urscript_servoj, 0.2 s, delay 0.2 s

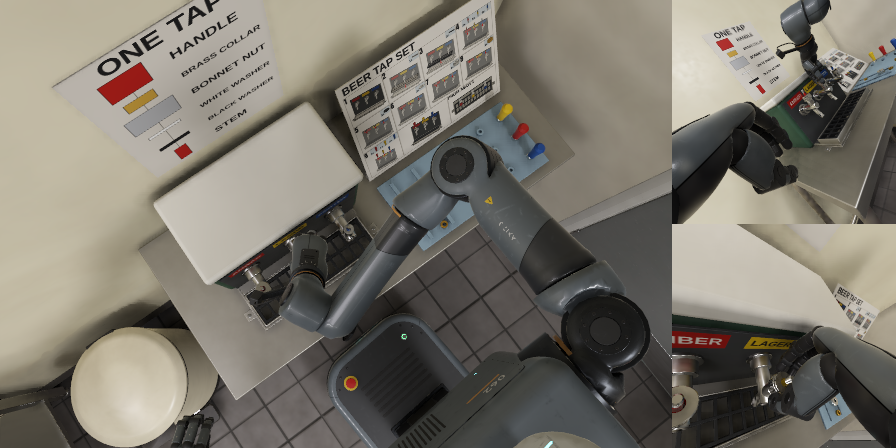R joints 74 27 -103 108 48 -96 151, 469 -4 988, 0 0 -100, 70 -71 0, 28, tips 17 22 124, 25 67 125, 6 66 124, -14 42 56. L joints -40 41 9 92 -49 58 69, 330 371 976, 37 -39 -84, -60 59 -54, 22, tips 17 -27 123, 25 -66 124, 6 -66 125, -14 -66 121. Torso joints 843. Base. Camera 316 44 2107, 15 -12 -98, -64 -76 0
servoj([1.2955, 0.4673, -1.7923, 1.8800, 0.8299, -1.6773, 2.6419]) # right
rq_move(180) # right
set_thumb([0.017, 0.022, 0.124]) # right
set_index([0.025, 0.067, 0.125]) # right
set_middle([0.006, 0.066, 0.124]) # right
set_ring([-0.014, 0.042, 0.056]) # right
servoj([-0.6927, 0.7138, 0.1578, 1.6140, -0.8486, 1.0144, 1.1966]) # left
rq_move(197) # left
set_thumb([0.017, -0.027, 0.123]) # left
set_index([0.025, -0.066, 0.124]) # left
set_middle([0.006, -0.066, 0.125]) # left
set_ring([-0.014, -0.066, 0.121]) # left
set_torso([0.843])
set_base([0.000, 0.000, 0.0000])

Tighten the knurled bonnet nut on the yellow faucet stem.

servoj([1.4332, 0.6990, -2.0685, 2.0559, 0.3560, -1.1012, 2.1299]) # right
rq_move(167) # right
set_index([0.025, 0.072, 0.125]) # right
set_middle([0.006, 0.071, 0.124]) # right
set_ring([-0.014, 0.041, 0.061]) # right
servoj([-0.6909, 0.7119, 0.1561, 1.6107, -0.8492, 1.0147, 1.1938]) # left
rq_move(196) # left
set_torso([0.844])
set_base([0.000, 0.000, -0.0001])
